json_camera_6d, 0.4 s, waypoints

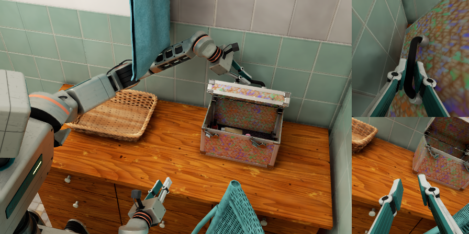R -45 238 1344, 32 -46 83, 82 -31 -48, 30. L 290 -154 1566, 74 46 49, -25 86 -44, 15. Camera 1275, 0 -72 -69
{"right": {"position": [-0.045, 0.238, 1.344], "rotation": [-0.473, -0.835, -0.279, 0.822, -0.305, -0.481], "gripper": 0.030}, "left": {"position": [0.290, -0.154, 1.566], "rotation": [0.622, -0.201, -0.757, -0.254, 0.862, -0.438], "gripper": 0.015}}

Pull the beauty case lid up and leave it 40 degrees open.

{"right": {"position": [-0.046, 0.238, 1.344], "rotation": [-0.474, -0.835, -0.280, 0.822, -0.305, -0.481], "gripper": 0.030}, "left": {"position": [0.289, -0.155, 1.566], "rotation": [0.616, -0.204, -0.761, -0.252, 0.864, -0.436], "gripper": 0.030}}
